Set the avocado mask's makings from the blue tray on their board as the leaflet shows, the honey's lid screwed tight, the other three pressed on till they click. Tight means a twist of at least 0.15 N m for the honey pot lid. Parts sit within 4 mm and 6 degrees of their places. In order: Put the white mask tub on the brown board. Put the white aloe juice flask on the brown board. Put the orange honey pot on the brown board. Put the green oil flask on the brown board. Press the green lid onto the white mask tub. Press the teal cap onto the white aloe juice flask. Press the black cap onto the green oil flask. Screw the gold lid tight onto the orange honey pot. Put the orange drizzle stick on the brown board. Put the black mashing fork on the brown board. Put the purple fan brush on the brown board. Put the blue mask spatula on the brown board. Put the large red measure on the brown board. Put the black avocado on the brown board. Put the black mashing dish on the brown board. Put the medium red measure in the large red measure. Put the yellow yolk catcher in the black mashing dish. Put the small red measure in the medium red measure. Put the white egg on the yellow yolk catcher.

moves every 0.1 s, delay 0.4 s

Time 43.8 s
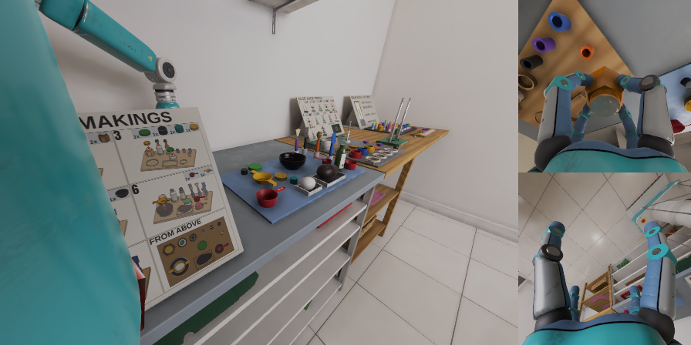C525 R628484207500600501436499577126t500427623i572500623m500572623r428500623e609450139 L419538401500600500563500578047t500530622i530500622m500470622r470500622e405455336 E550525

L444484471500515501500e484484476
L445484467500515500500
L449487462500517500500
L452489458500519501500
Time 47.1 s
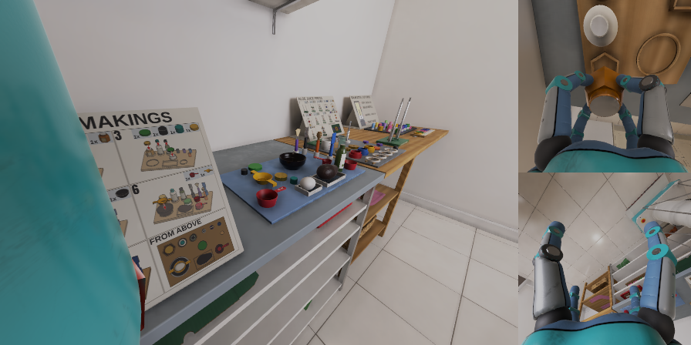C525 R628484207500600501436500577126t500427623i572500623m500572623r428500623e609450140 L353540355499600501600500509047t500530622i530500622m500470622r470500622e398439322 E550525

L500510501i477502491m499523491r524502490
L500520500501501499500i477502491m499523491r524502490
L501527500502501498500i477502491m499523491r524502490
L500528500i477502491m499523491r524502490
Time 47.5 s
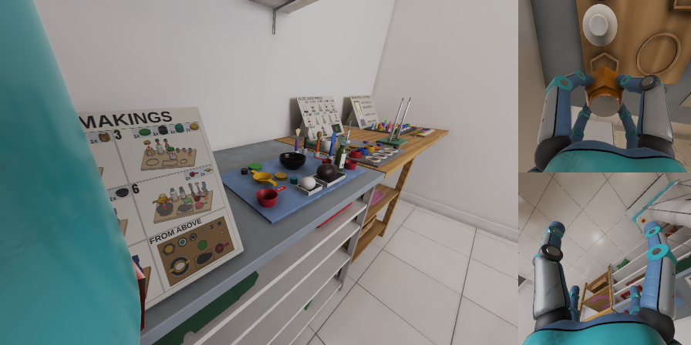C525 R628484207500600501436499577126t500427623i572500623m500572623r428500623e609450140 L353540355500600501600500509047t500530622i530500622m500470622r470500622e400440324 E550525

L500523500i477502491m499523491r524502490
L500516499i477502491m499523491r524502490
L500510499i477503491m499523491r524502490
L500505500i477503491m499523491r524503490
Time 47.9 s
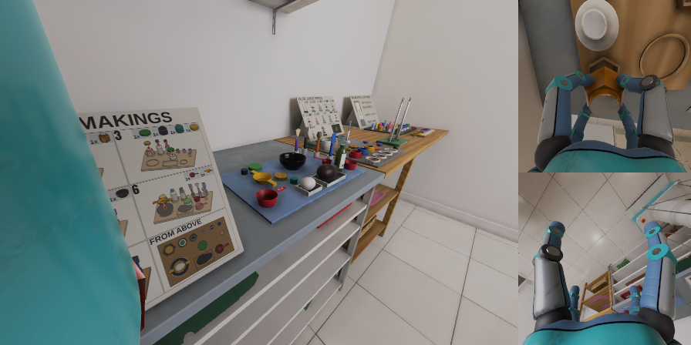C525 R628484207500600501436499577126t500427623i572500623m500572623r428500623e609450140 L353551355502600502600497507047t500530622i530500622m500470622r470500622e398449328 E550525

L500501500i477503491m499523491r524503490
Li477503491m499523491r524503490
Li477503491m499523491r524503490
Li477503491m499523491r524503490
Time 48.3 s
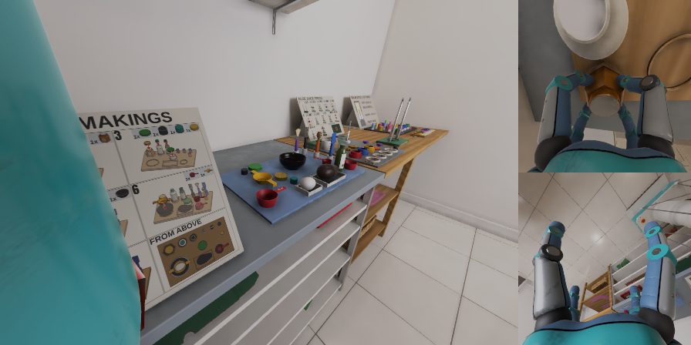C525 R628484207500600501436499577126t500427623i572500623m500572623r428500623e609450140 L353558355502600503600498507047t500530622i530500622m500470622r470500622e397453329 E550525

L500499500i477503491m499523491r524503490
Li477503491m499523491r524503490
Li477503491m499523491r524503490
Li477503491m499523491r524503490
Lt500490497i486502495m499514495r515502495
Lt500498500i497500500m500503500r503500500
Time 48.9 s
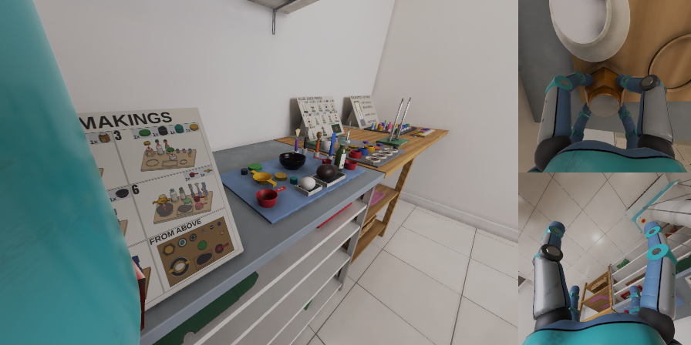C525 R628484207500600501436499577126t500427623i572500623m500572623r428500623e609450140 L353558355502600502600498507047t500530622i530500622m500470622r470500622e397453329 E550525

Lt500501500i501500500m500499500r499500500
Lt500502500i502500500m500498500r498500500
Lt500503500i503500500m500497500r497500500
Lt500506500i506500500m500494500r494500500
Lt500506500i506500500m500494500r494500500
Lt500504500
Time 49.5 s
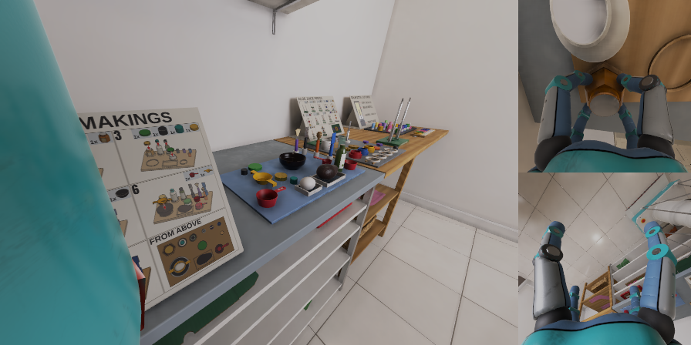C525 R628484207500600501436499577126t500427623i572500623m500572623r428500623e609450140 L353558355502600502600498507051t500532623i532500623m500468623r469500623e397453329 E550525

hold
hold
L499495500
L499484499
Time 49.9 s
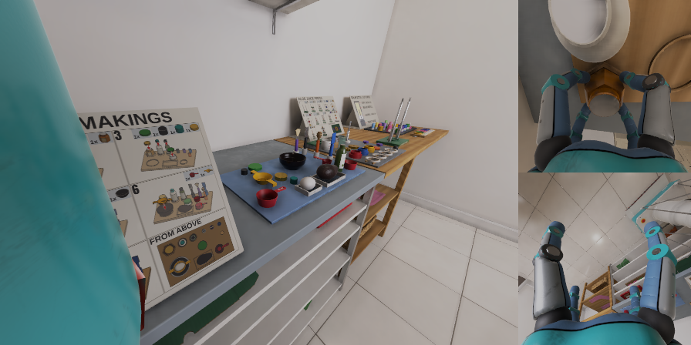C525 R628484207500600501436499577126t500427623i572500623m500572623r428500623e609450140 L353558355502600502600498507062t500538623i537500623m500463623r463500623e397453329 E550525

L500471499
L500457499
L500452499
L499457499
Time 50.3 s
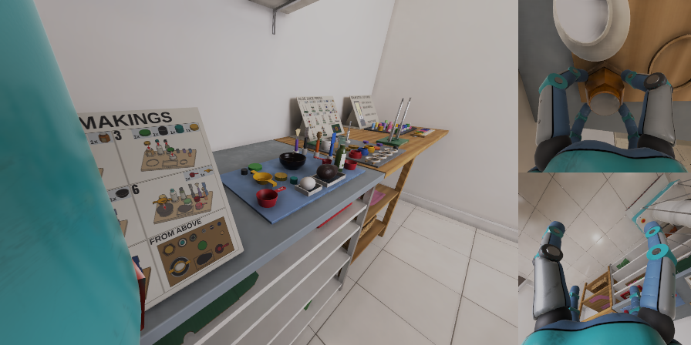C525 R628484207500600501436500577126t500427623i572500623m500572623r428500623e609450139 L353555355502600502600498507064t500539623i539500623m500462623r462500623e397451329 E550525

L500470500
L499485500
L499495500
hold
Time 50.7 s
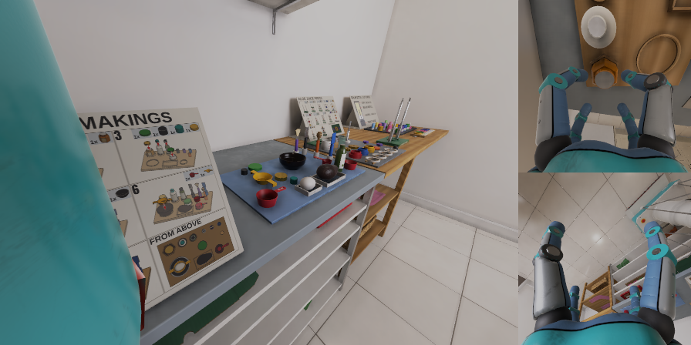C525 R628484207500600501436499577126t500427623i572500623m500572623r428500623e609450140 L353538355502600503600498507064t500539623i539500623m500462623r462500623e400439324 E550525

hold
B502500500
B512500499
B527500497
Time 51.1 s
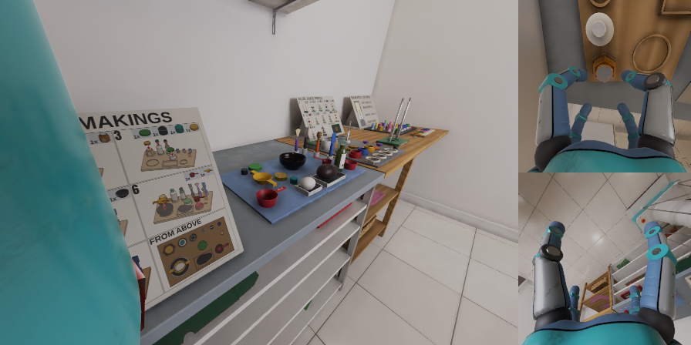C525 R628484207500600501436500577126t500427623i572500623m500572623r428500623e609450140 L353534355502600503600498507064t500539623i539500623m500462623r462500623e401437323 E550525

L503499502500500500500 B540500495
B550500493
B555499491
B555499491
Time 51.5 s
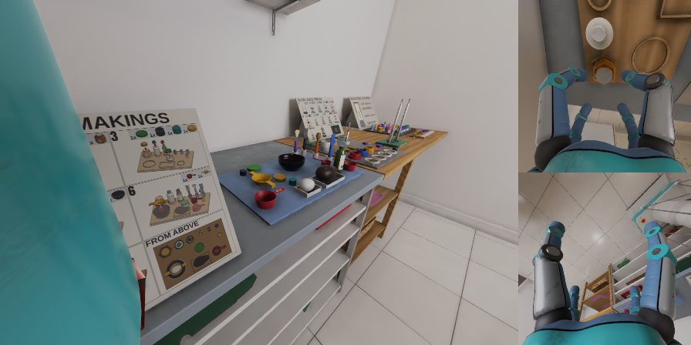C525 R628484207501600501436499577126t500427623i572500623m500572623r428500623e610450140 L353534355503600503600497507064t500539623i539500623m500462623r462500623e402437324 E550525

B550499495
L499498499 B540499498
B526499499
B511498502
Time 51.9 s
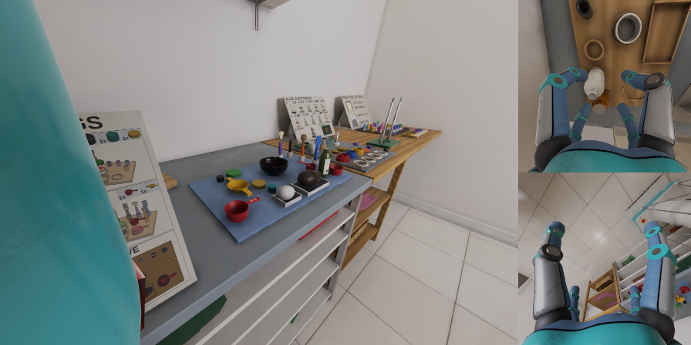C525 R628484207500600501436500577126t500427623i572500623m500572623r428500623e609450139 L353534355503600503600497507064t500539623i539500623m500462623r462500623e401437323 E550525

hold
hold
hold
hold
